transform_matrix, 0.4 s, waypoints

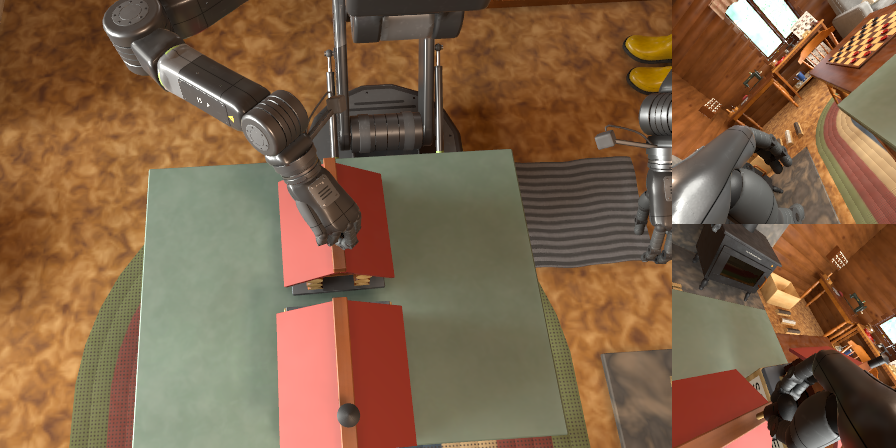R 544 -194 999, 15 0 -99, 75 66 11, 11, tips 15 31 124, 24 57 125, 7 57 125, -10 43 56, -22 42 51. L 575 340 933, 33 8 -94, -94 6 -33, 42, tips 14 -18 124, 24 -75 125, 6 -75 126, -10 -40 66, -21 -39 60. Base. Camera 854 -219 1850, -36 3 -93, 7 100 0
right matrix: -0.648 0.747 0.150 0.544 0.755 0.656 -0.005 -0.194 -0.102 0.110 -0.989 0.999; gripper: 0.011; thumb: 0.015 0.031 0.124; index: 0.024 0.057 0.125; middle: 0.007 0.057 0.125; ring: -0.010 0.043 0.056; little: -0.022 0.042 0.051
left matrix: -0.029 -0.942 0.334 0.575 -0.995 0.058 0.078 0.340 -0.092 -0.330 -0.939 0.933; gripper: 0.042; thumb: 0.014 -0.018 0.124; index: 0.024 -0.075 0.125; middle: 0.006 -0.075 0.126; ring: -0.010 -0.040 0.066; little: -0.021 -0.039 0.060
base: 0.000 0.000 0.000

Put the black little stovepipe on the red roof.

right matrix: -0.650 0.749 0.127 0.546 0.755 0.656 -0.003 -0.193 -0.086 0.093 -0.992 0.994; gripper: 0.000; thumb: 0.016 0.040 0.122; index: 0.023 0.051 0.123; middle: 0.006 0.052 0.123; ring: -0.010 0.044 0.055
left matrix: -0.042 -0.941 0.335 0.575 -0.995 0.068 0.067 0.340 -0.086 -0.331 -0.940 0.933; thumb: 0.014 -0.017 0.124; ring: -0.010 -0.040 0.065; little: -0.021 -0.039 0.059
base: 0.000 0.001 -0.001
